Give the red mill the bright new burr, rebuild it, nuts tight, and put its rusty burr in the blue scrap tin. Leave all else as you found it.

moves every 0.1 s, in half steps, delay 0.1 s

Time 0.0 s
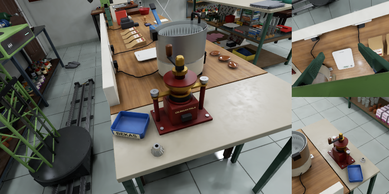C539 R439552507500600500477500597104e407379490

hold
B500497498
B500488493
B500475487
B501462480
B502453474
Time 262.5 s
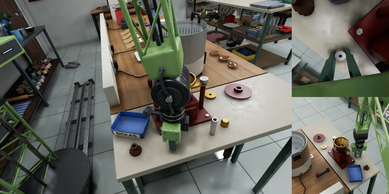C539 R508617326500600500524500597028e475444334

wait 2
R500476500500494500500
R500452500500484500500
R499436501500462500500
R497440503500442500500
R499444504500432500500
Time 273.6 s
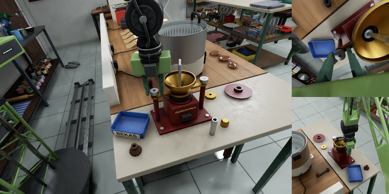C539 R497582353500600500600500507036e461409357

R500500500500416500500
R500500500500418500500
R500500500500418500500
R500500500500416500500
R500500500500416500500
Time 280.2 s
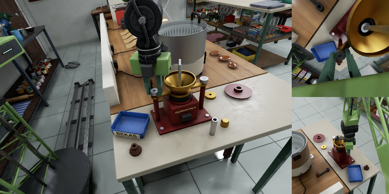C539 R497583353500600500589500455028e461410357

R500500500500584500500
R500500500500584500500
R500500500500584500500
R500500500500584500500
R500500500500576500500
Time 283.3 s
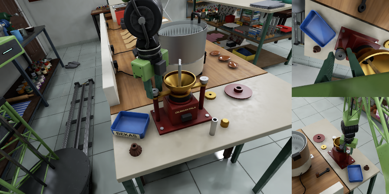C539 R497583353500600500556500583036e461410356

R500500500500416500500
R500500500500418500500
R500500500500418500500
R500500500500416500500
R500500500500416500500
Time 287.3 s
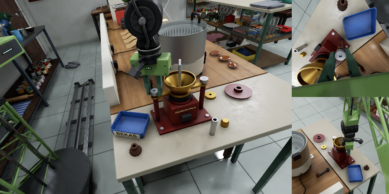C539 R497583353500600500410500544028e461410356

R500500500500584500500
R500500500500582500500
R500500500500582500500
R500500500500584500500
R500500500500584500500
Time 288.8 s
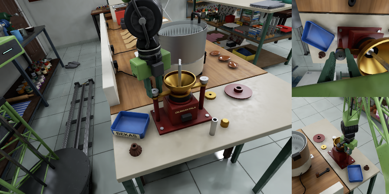C539 R497583353500600500594500535028e461410357

R500500500500582500500
R500500500500582500500
R500500500500584500500
R500500500500584500500
R500500500500584500500
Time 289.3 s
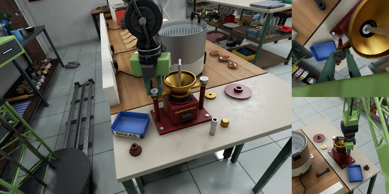C539 R497583353500600500592500460028e461410357

R500500500500584500500
R500500500500582500500
R500500500500582500500
R500500500500584500500
R500500500500574500500
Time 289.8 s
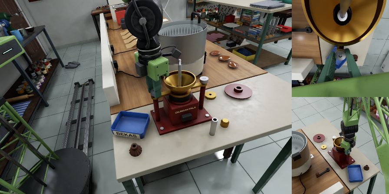C539 R497583353500600500538500408028e461410357

R500500500500542500500
R500500500500514500500
hold
hold
R500500500500500500510
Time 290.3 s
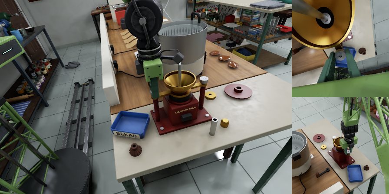C539 R497583353500600500512500401028e461410357

R500500500500500500508
hold
hold
R500500500500490500500
R500500500500458500500
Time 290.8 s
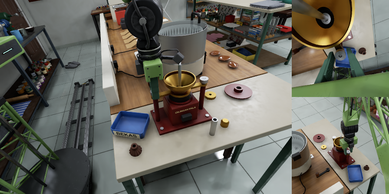C539 R497583353500600500513500401036e461410357

R500500500500430500500
R500500500500418500500
R500500500500416500500
R500500500500416500500
R500500500500418500500
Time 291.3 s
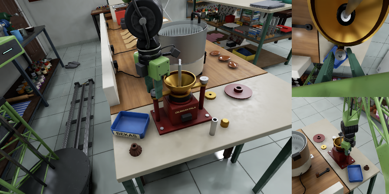C539 R497583353500600500571500429036e461410357

R500500500500418500500
R500500500500416500500
R500500500500416500500
R500500500500416500500
R500500500500418500500
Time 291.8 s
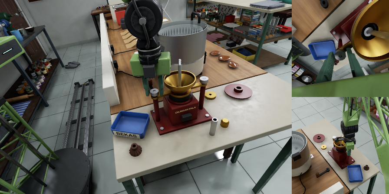C539 R497583353500600500600500499036e461410357

R500500500500418500500
R500500500500416500500
R500500500500416500500
R500500500500416500500
R500500500500418500500
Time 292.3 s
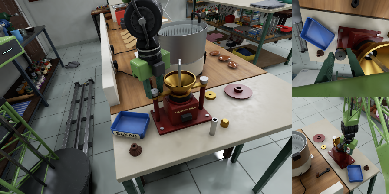C539 R497583353500600500572500569036e461410357

R500500500500418500500
R500500500500416500500
R500500500500416500500
R500500500500416500500
R500500500499416501500
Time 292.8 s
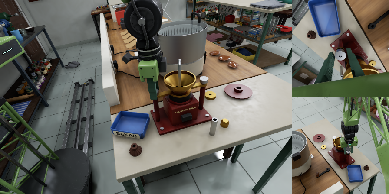C539 R497583353500600500504500600036e461410356

R500500500499418501500
R500500500500418500500
R500500500501416499500
R500500500500416500500
R500500500500416500500
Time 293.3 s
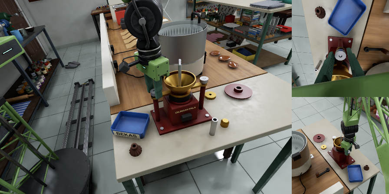C539 R497583353500600500433500574036e461410356

R500500500500418500500
R500500500500418500500
R500500500500416500500
R500500500500416500500
R500500500500416500500
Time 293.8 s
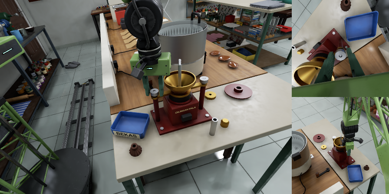C539 R497583353500600500400500506036e461410356

R500500500500416500500
R500500500500418500500
R500500500500418500500
R500500500500416500500
R500500500500416500500
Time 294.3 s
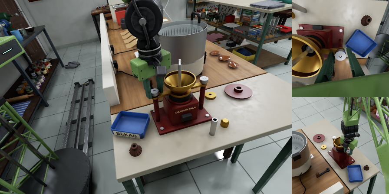C539 R497583353500600500424500435036e461410357

R500500500500418500500
R500500500500432500485
R500500500500464500500
hold
hold
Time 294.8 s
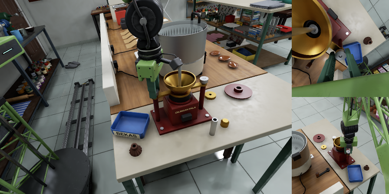C539 R497583353500600500469500405028e461410357

hold
R500498500500500500492
hold
hold
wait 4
R500496500500536500500
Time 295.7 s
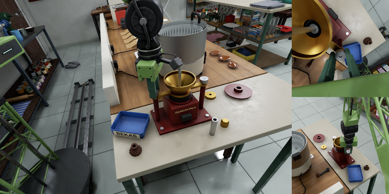C539 R497583353500600500469500405027e461410357

R500498500500570500500
R501498499500582500500
R501498499500582500500
R500498500500584500500
R500498500500584500500
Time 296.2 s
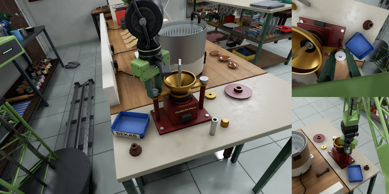C539 R497583353500600500415500448027e461410356

R500498500500584500500
R501498499500582500500
R501498499500582500500
R501498499500584500500
R500498500500584500500
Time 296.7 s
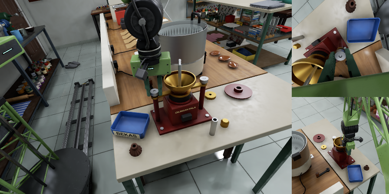C539 R497583353500600500403500522027e461410356

R501498499500584500500
R501498499500584500500
R501498499500582500500
R501498499500582500500
R501498499500584500500
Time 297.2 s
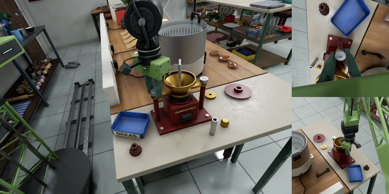C539 R497583353500600500446500584027e461410356

R501498499500584500500
R501498499500584500500
R501498499500584500500
R501498499500582500500
R501498499500582500500
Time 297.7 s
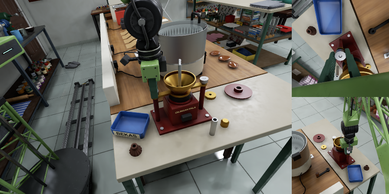C539 R497583353500600500520500598027e461410356

R501498499500584500500
R501498499500584500500
R501498499500584500500
R501498499500584500500
R501498499500584500500
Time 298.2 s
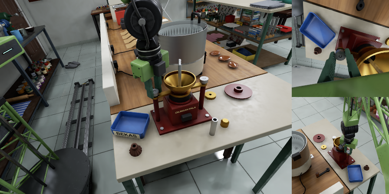C539 R497583353500600500583500556027e461410357

R501498499500584500500
R501498499500582500500
R501498499500582500500
R501498499500584500500
R501498499500584500500
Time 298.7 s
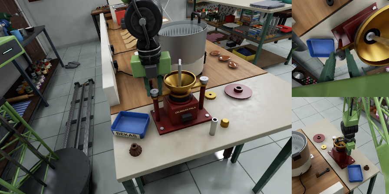C539 R497583353500600500598500482027e462410357

R501498499500584500500
R500498497500584500500
R500498497500582500500
R501498499500582500500
R501498499500584500500
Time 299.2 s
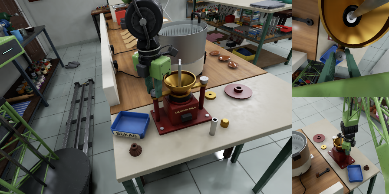C539 R497584353500600500559500419027e462410357

R501498499500584500500
R501498499500574500500
R501498499500542500500
hold
hold
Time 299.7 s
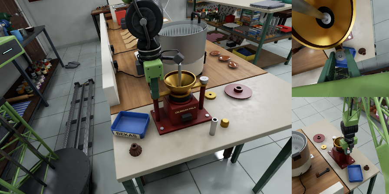C539 R497584353500600500512500401027e462410357

R501498499500500500510
R501498499500500500509
R499498499
hold
R500500500500498500500
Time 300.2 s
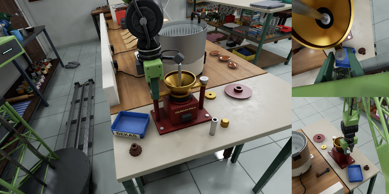C539 R497583353500600500512500401036e461410356

R500500500500474500500
R500500500500442500500
R500500500500422500500
R500500500500416500500
R500500500500414500500
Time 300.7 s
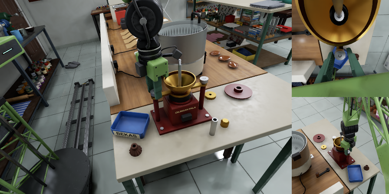C539 R497583353500600500559500420036e461410357

R500500500500416500500
R500500500500416500500
R500500500501416501500
R500500500501416501500
R500500500500416500500
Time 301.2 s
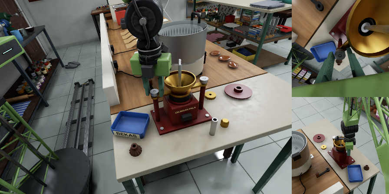C539 R497583353500600500599500485036e461410356

R500498500500416500500
R499498501500416500500
R500500500500416500500
R500500500500418500500
R500500500500420500500
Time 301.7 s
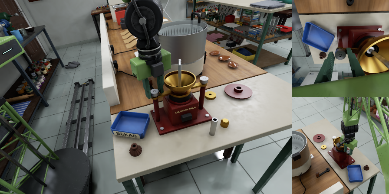C539 R497583353500600500581500558036e461410356

R500500500500420500500
R500500500500434500480
R500500500500464500500
hold
hold
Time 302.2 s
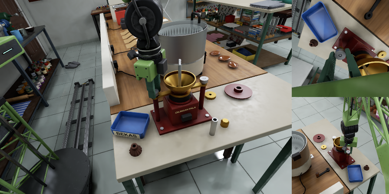C539 R497583353500600500547500588028e461410357

hold
hold
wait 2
R500500500500536500500
R500500500500570500500
R500500500500582500500
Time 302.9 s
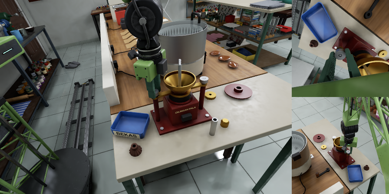C539 R497583353500600500562500579028e461410357

R500500500500584500500
R500500500500584500500
R500500500500584500500
R500500500500584500500
R500500500500584500500
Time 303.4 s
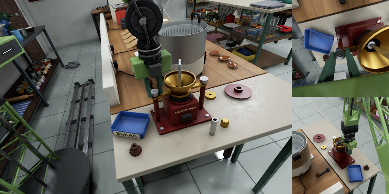C539 R497583353500600500599500513028e461410356

R500500500500584500500
R500500500500584500500
R501500501500582500500
R501500501500572500500
R503500500500562500500
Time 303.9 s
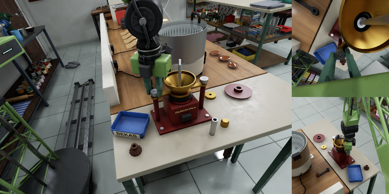C539 R497583353500600500581500442028e461410357

R503500500500558500500
R503500500500556500500
R501500499500556500500
R501500499500556500500
R501500499499556499500
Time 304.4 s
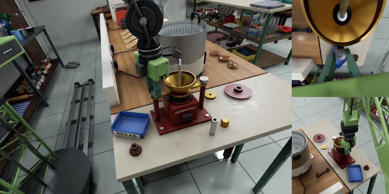C539 R497583353499600500542500409028e461410356

R501500499499552499500
R501500499500534500500
hold
hold
R500500500500500500500
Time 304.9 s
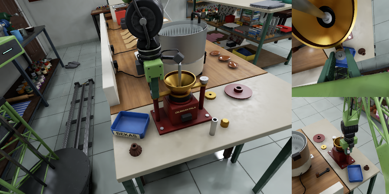C539 R497583353499600500515500401028e461410356

hold
hold
hold
R500500500500500500510
R500500500500500500508
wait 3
